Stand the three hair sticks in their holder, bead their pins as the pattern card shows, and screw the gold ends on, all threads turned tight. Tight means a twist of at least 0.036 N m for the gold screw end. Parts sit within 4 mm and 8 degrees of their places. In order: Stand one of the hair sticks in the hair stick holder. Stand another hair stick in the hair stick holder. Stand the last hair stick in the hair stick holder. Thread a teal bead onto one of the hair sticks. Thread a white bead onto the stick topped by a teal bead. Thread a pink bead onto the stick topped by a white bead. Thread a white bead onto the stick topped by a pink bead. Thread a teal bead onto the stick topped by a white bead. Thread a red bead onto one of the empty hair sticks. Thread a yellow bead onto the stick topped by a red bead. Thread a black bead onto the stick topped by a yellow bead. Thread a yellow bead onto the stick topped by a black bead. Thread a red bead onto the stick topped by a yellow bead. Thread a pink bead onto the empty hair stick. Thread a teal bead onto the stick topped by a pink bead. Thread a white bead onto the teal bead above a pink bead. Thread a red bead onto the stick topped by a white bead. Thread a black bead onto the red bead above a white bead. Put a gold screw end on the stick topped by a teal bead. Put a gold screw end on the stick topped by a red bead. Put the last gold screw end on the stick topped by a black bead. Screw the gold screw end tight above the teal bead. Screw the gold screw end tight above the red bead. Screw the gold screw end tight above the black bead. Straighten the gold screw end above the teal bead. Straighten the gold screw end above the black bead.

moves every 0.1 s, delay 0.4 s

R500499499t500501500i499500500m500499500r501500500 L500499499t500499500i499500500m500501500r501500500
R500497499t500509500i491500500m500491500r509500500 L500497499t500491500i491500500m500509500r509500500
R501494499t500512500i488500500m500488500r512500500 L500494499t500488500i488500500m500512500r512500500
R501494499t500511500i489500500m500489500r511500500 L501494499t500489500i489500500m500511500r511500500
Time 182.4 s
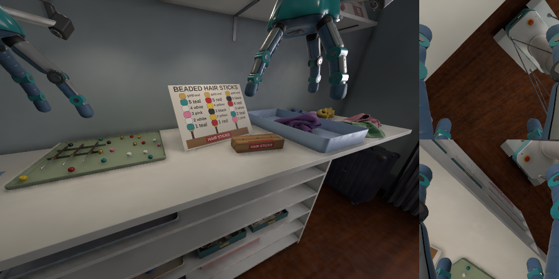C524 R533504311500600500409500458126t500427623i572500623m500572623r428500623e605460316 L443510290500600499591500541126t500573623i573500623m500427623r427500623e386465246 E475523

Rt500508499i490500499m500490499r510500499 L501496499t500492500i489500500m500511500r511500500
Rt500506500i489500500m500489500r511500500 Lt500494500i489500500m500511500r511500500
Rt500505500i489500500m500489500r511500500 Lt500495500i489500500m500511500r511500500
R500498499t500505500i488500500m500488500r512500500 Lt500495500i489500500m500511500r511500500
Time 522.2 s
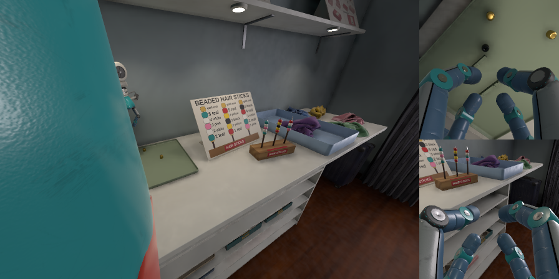C528 R556565254543500590564571469029t500478623i522500623m500521623r478500623e549547137 L411562395500600500585500552026t500520623i519500623m500481623r480500623e393498326 E558528

L497518498
L499505499
L500499500
hold
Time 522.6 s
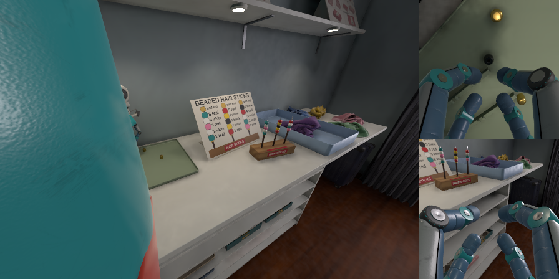C528 R556565254543500590564571469029t500478623i522500623m500521623r478500623e549547137 L409581393501600500585500552026t500520623i519500623m500481623r480500623e397507325 E558528

L500500500
L501509501
L502518501
L501521501500500501500
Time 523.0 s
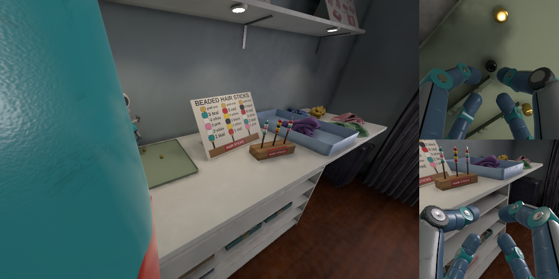C528 R556565254543500590564571469029t500478623i522500623m500521623r478500623e549547137 L408586393501600500585500552026t500520623i519500623m500481623r480500623e398510325 E558528

L501519501
L500516500
L500513500
L500508500
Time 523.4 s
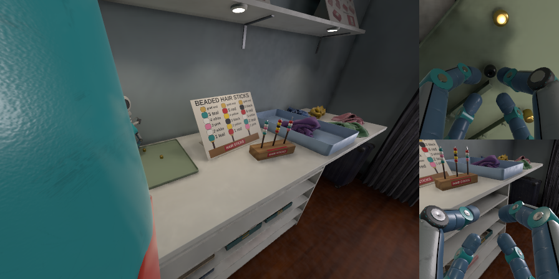C528 R556565254543500590564571469029t500478623i522500623m500521623r478500623e549547137 L408590393501600500585500552026t500520623i519500623m500481623r480500623e400512326 E558528

hold
hold
hold
hold
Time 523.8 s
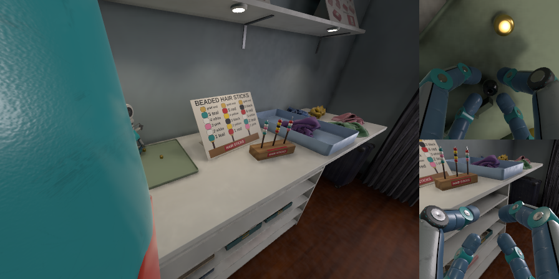C528 R556565254543500590564571469029t500478623i522500623m500521623r478500623e549547137 L409598393500600500585500552026t500520623i519500623m500481623r480500623e404515328 E558528

Lt500496500i496500500m500503501r505500500
Lt500495500i495500500m500504501r506500500
Lt500495500i495500500m500504500
Lt500495500i495500500m500506500r506500500
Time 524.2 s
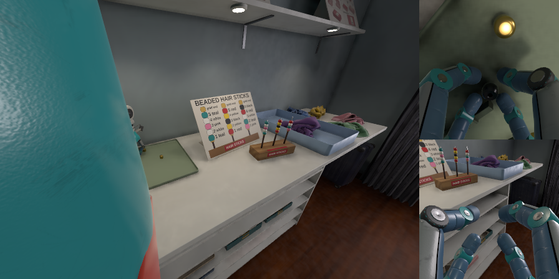C528 R556565254543500590564571469029t500478623i522500623m500521623r478500623e549547137 L409599393500600500585500552026t500520623i519500623m500481623r480500623e405516328 E558528

Lt500495500i495500500m500506500r506500500
Lt500495500i495500500m500506500r506500500
Lt500498499i497500498m500503498r504500498
Lt500495497i492500495m500508495r509500495
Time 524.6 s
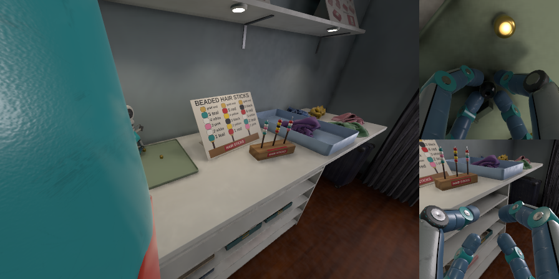C528 R556565254543500590564571469029t500478623i522500623m500521623r478500623e549547137 L409599393500600500585500552018t500515623i516500623m500483624r485500624e405516328 E558528

L500498500
L501483499e492496495
L501466498500499500500i493500497r507500496
L501454496500498500500
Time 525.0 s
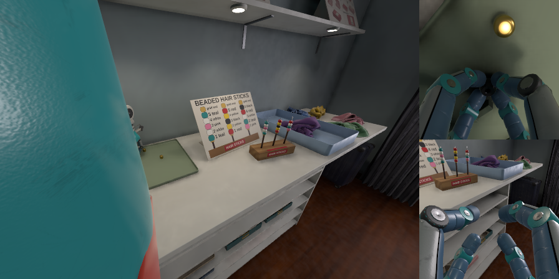C528 R556565254543500590564571469029t500478623i522500623m500521623r478500623e549547137 L409598393500600500585500552013t500512624i514500624m500486625r487500625e405516328 E558528

L504449494500497500500
L513451491500496500500
L522457489500496500500e486484493
L533467486499496500500e493493496
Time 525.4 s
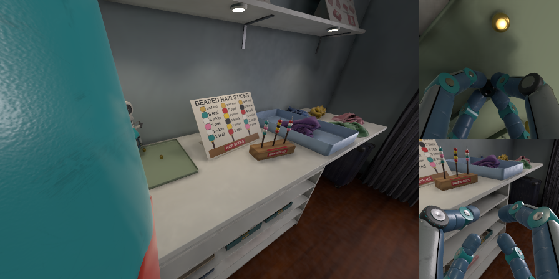C528 R556565254543500590564571469029t500478623i522500623m500521623r478500623e549547137 L409592393500600500585500552012t500512623i513500623m500487623r488500624e401513326 E558528

L542477484499496499500
L547483483500496499500
L548485482500496500500
L549485482500496500500
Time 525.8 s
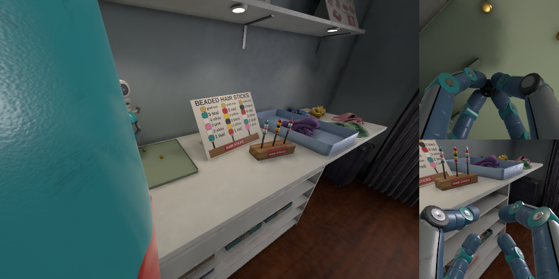C528 R556565254543500590564571469029t500478623i522500623m500521623r478500623e549547137 L414572390499600501582500557012t500512623i513500623m500487623r488500623e392503322 E558528

L548486483499496500500
L548486483499496500500e516507514
L548485483500497499500
L548485482500497499500
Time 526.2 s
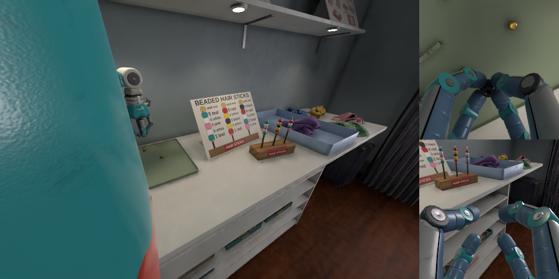C528 R556564254543500590564571469029t500478623i522500623m500521623r478500623e549547137 L433563382500600501579500562012t500512623i513500623m500487623r488500623e392503323 E558528

L548485482500496500500
L548485483500496500500e525499523
L548485483500496500500e527493525
L548485483499496500500e530489527
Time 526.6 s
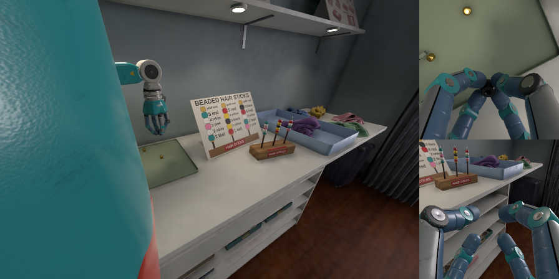C528 R556565254543500590564571469029t500478623i522500623m500521623r478500623e549547137 L454558375500600500575500566012t500512623i513500623m500487623r488500623e399505329 E558528

L547486483499496499500e533491525
L548485483500496499500e536492523
L548485483500497499500e539493521
L544486484500497499500e539492519
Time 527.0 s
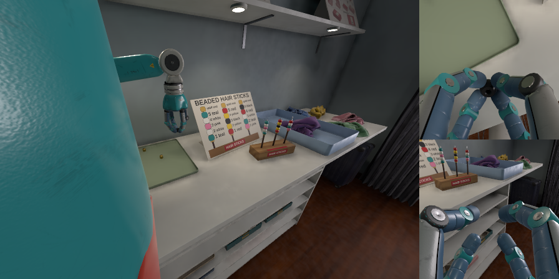C528 R556565254543500590564571469029t500478623i522500623m500521623r478500623e549547137 L475552367499600501572500570012t500512623i513500623m500487623r488500623e409504339 E558528

L538488486500497500500e534490516
L522492492e520493509
L507496497
hold
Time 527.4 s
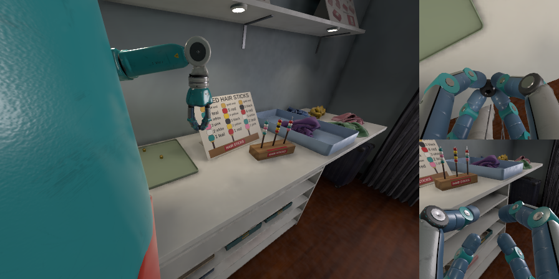C528 R556565254543500590564571469029t500478623i522500623m500521623r478500623e549547137 L496546360500600500568500573012t500512623i513500623m500487623r488500623e425501349 E558528

L499499500500500499500
hold
hold
B504500499
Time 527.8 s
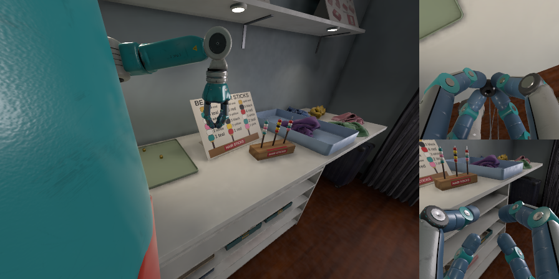C528 R556565254543500590564571469029t500478623i522500623m500521623r478500623e549547137 L506543356499600500566500575012t500512623i513500623m500487623r488500623e435498354 E558528

B512500497
Lt500495497m501506497 B521500494
B530500490
B539499485
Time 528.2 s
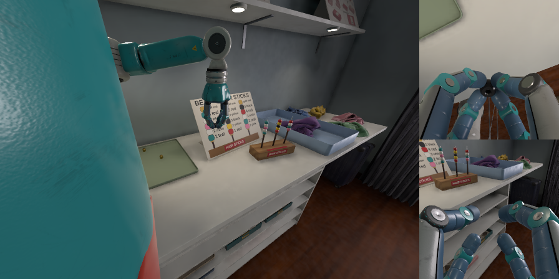C528 R556565254543500590564571469029t500478623i522500623m500521623r478500623e549547137 L506543356500600500566500575012t500512623i513500623m500487623r488500623e435498353 E558528

L501499500 B546499481
B552498480
B558498479
B564497479
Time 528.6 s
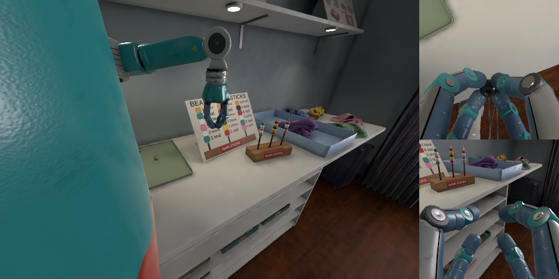C528 R556565254543500590564570469029t500478623i522500623m500521623r478500623e549547137 L506543356500600500566500575012t500512623i513500623m500486623r488500623e435498354 E558528

B567497479
B570497480
B570496482
B571496484
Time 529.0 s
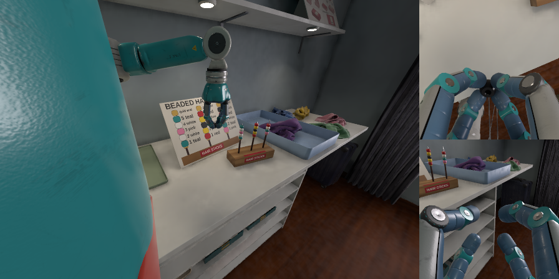C528 R556565254543500590564570469029t500478623i522500623m500521623r478500623e549547137 L506543356500600500566500575012t500512623i513500623m500486623r488500623e435498354 E558528

B570496488
B566496490
B563496491
B558496495
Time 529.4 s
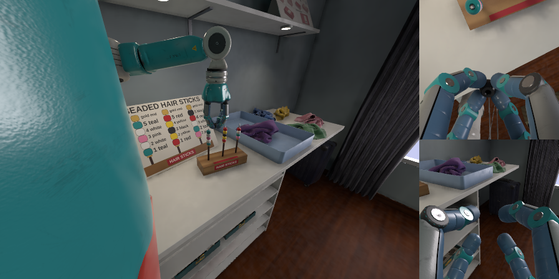C528 R556565254543500590564571469029t500478623i522500623m500521623r478500623e549547137 L506543356500600500566500575012t500512623i513500623m500486623r488500623e435498353 E558528

B552496499
B545496503
Lm501507497 B538496505
B530495508
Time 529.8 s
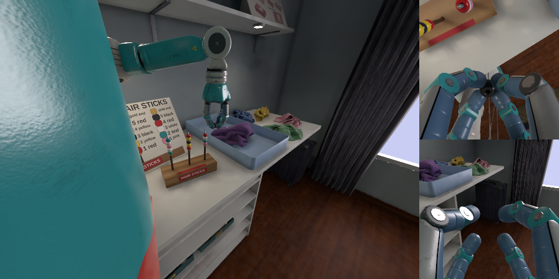C528 R556565254543500590564571469029t500478623i522500623m500521623r478500623e548547137 L506543356500600500566500575012t500512623i513500623m500486623r488500623e434498353 E558528

B522495511
B512495514
hold
hold
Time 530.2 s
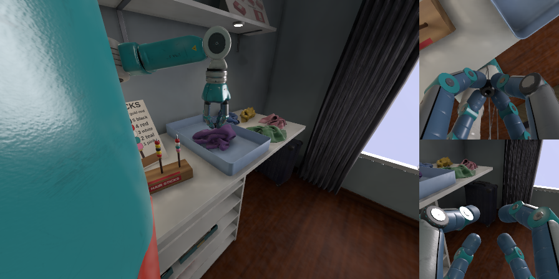C528 R556565254543500590564571469029t500478623i522500623m500521623r478500623e548547136 L506543356499600500566500575012t500512623i513500623m500486623r488500623e434498353 E558528

hold
hold
hold
hold
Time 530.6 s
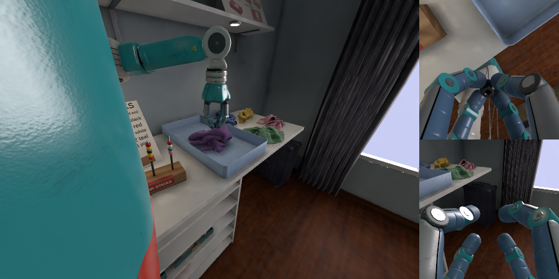C528 R556565254543500590564571469029t500478623i522500623m500521623r478500623e548547137 L506543356500600500566500575012t500512623i513500623m500486623r488500623e434498353 E558528

hold
B499500503
B498500515
B496500531
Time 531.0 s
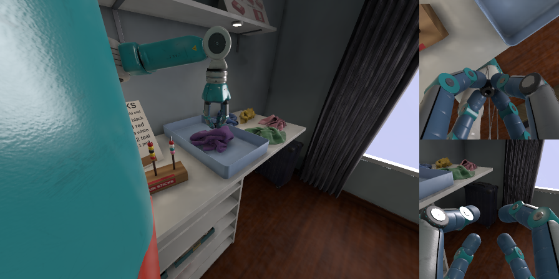C528 R556565254543500590564571469029t500478623i522500623m500521623r478500623e549547137 L506543356500600500566500575012t500512623i513500623m500486623r488500623e434498353 E558528

L497498499 B493501546
R499499500 B491502555
L499499500i492499497m501507497r507499497 B490503563
Lt500496498i492499497m501507497r507499497 B490504565
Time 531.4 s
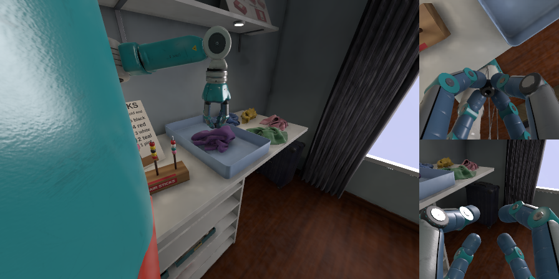C528 R556565254543500590564571469029t500478623i522500623m500521623r478500623e548547137 L506543356500600500566500575012t500512623i513500623m500486623r488500623e434498353 E558528

L499499500i493499497m501507497r507499497 B491505562
Lm501507497r507499497 B493507551
B496508537
hold
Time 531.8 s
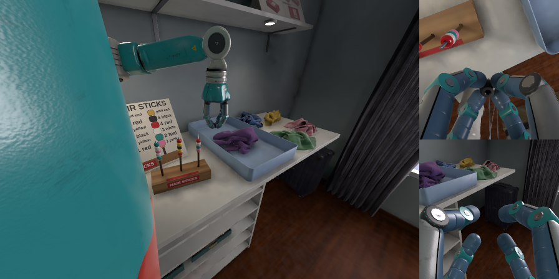C528 R556565254543500590564571469029t500478623i522500623m500521623r478500623e549547137 L506543356500600500566500575012t500512623i513500623m500486623r488500623e434498353 E558528

L502499500
R500499499 L502499499
hold
hold
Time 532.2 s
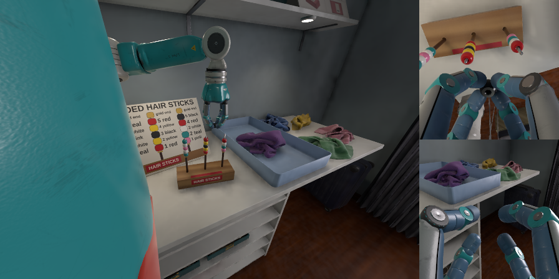C528 R556565254543500590564570469029t500478623i522500623m500521623r478500623e549547137 L506543356500600500566500575012t500512623i513500623m500486623r488500623e434497353 E558528

hold
hold
L512504505 B500500500
L523508510
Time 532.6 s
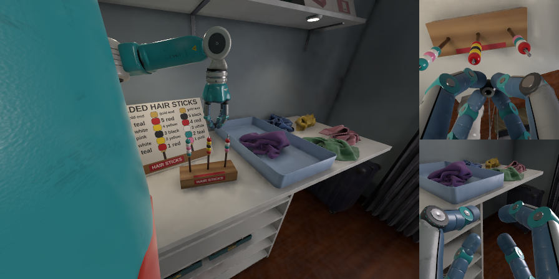C528 R556565254543500590564571469029t500478623i522500623m500521623r478500623e549547137 L506543356500600500566500575012t500512623i513500623m500486623r488500624e435498353 E558528

L528510512
L528511512
L517509507i492499496m501507497r507499497
L505507502
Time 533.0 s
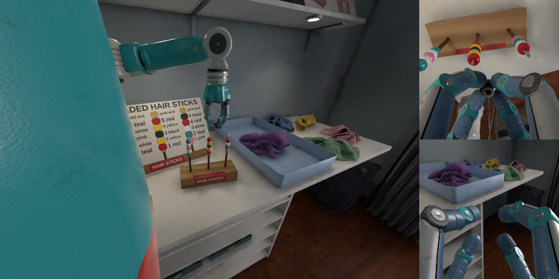C528 R556565254543500590564571469029t500478623i522500623m500521623r478500623e549547137 L508544357500600500566500575012t500512623i513500623m500486623r488500624e437499354 E558528

L499506500
L499507499
L500507500
L500506500
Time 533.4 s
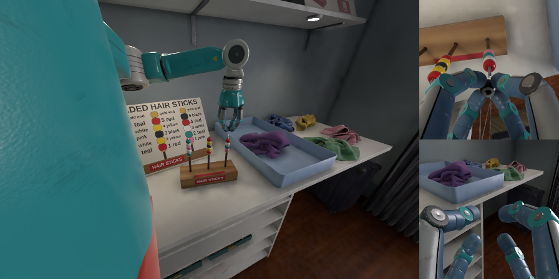C528 R556565254543500590564571469029t500478623i522500623m500521623r478500623e548547137 L519549361499600500566500575012t500512623i513500623m500486623r488500624e447503354 E558528

L499503499
hold
hold
hold
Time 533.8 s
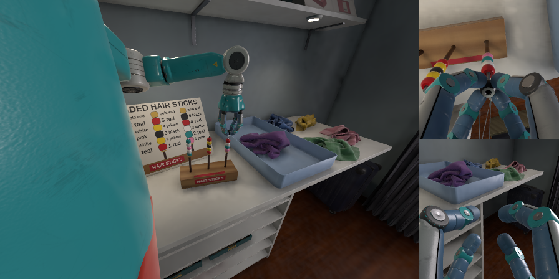C528 R556565254543500590564571469029t500478623i522500623m500521623r478500623e549547137 L519552361500600500566500575012t500512623i513500623m500486623r488500624e447504354 E558528

L497506501
L495512502
L497509501
L499502500i493499496m501507497r508499496
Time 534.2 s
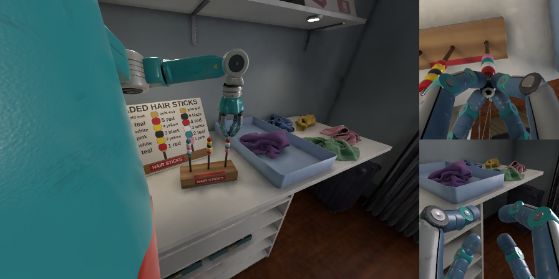C528 R556565254543500590564571469029t500478623i522500623m500521623r478500623e549547137 L519553361500600500566500575012t500512623i513500623m500486623r488500624e447505353 E558528

hold
hold
Lt500497499i494499498m501505498r506499498
L500498500t500499499i498500499m500502499r502500499
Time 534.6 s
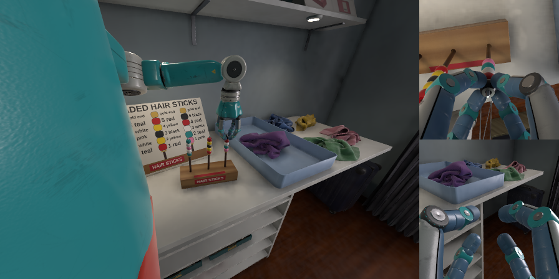C528 R556565254543500590564571469029t500478623i522500623m500521623r478500623e549547137 L518557362500600500566500575012t500512623i513500623m500486623r488500624e446506353 E558528

L500497500t500501500i501500500m500499500r499500500
Lt500502500i502500500m500498500r498500500
L499495499t500503500i503500500m500497500r497500500
L499491499t500504500i504500500m500496500r496500500
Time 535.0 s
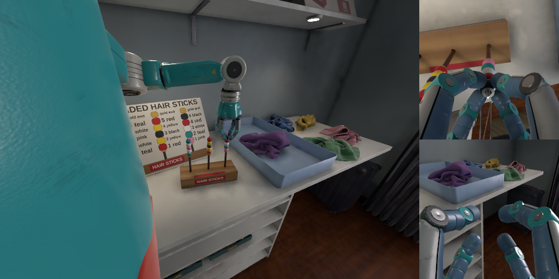C528 R556565254543500590564571469029t500478623i522500623m500521623r478500623e549547137 L518557361500600500566500575012t500512623i513500623m500486623r488500623e446506353 E558528

L500477499t500505500i504500500m500496500r494500500
L500463498500501500500t500504500
L500455488500506500500i502500500e501474509
L499455477500511500500e500467510
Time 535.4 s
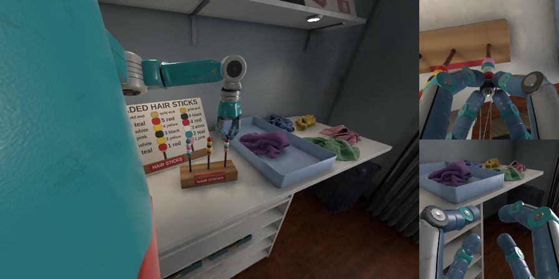C528 R556565254543500590564571469029t500478623i522500623m500521623r478500623e549547137 L518556361500600500566500575016t500514623i515500623m500484623r486500624e446505353 E558528

L498460470500516500500e500466509
L496468469499518500500r500500499e498467507
L492482480499519500500e494477503
L487498495500519501500
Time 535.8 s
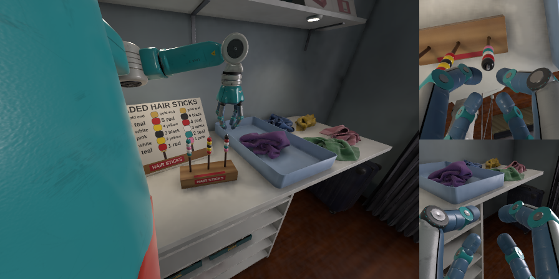C528 R556565254543500590564571469029t500478623i522500623m500521623r478500623e549547137 L518543359500600500569500573025t500519623i519500623m500481623r480500624e446498355 E558528

L483509506500519501500
L481515512499519500500
L480516513499520500500
L480517513500520500500
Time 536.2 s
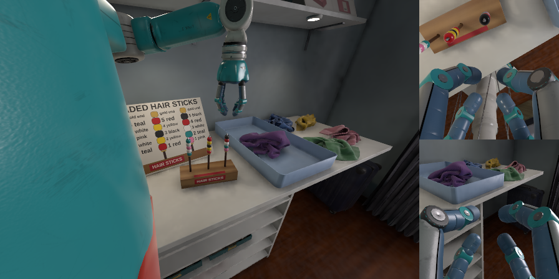C528 R556564254543500590564571469029t500478623i522500623m500521623r478500623e549547137 L516529348500600501585500553025t500519623i519500623m500481623r480500623e445485358 E558528

L481517513500519500500
L482515512500517500500
L488509508500511500500
hold
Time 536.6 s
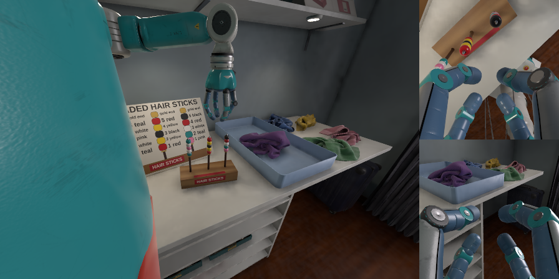C528 R556565254543500590564571469029t500478623i522500623m500521623r478500623e549547137 L508535352500600500596500527025t500519623i519500623m500481623r480500623e436483357 E558528

hold
hold
hold
B499500500
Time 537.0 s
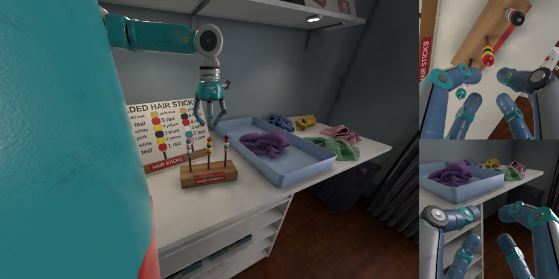C528 R556565254543500590564571469029t500478623i522500623m500521623r478500623e549547137 L501542357500600500600500503025t500519623i519500623m500481623r480500623e429480355 E558528

B491500504
B478500512
B463499523
L494497497 B452498534
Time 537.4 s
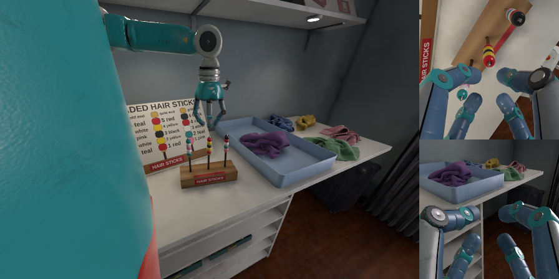C528 R556565254543500590564571469029t500478623i522500623m500521623r478500623e549547137 L501542357500600500600500503025t500519623i519500623m500481623r480500623e429480355 E558528

B447499537
B446499537
B451499537
B461499532
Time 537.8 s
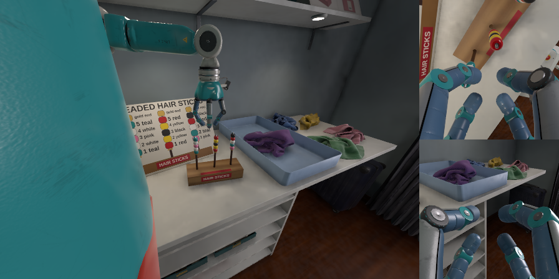C528 R556565254543500590564571469029t500478623i522500623m500521623r478500623e548547136 L501542357499600499600501503025t500519623i519500623m500481623r480500623e428480354 E558528

B475500524
hold
L504500502
hold
